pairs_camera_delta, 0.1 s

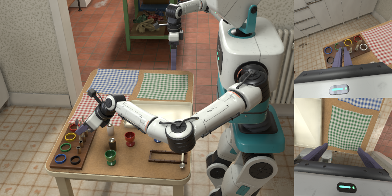R 137 -188 1726, 5 82 58, 9 -58 81, 128. L -274 133 1404, -62 45 64, 37 -55 75, 8. Base. Camera 1017, -5 -82 -58

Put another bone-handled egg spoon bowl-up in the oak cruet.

L: position x=+0 y=+4 z=+3 grip=-3 | base forward=+0 left=+0 turn_left=+0.0
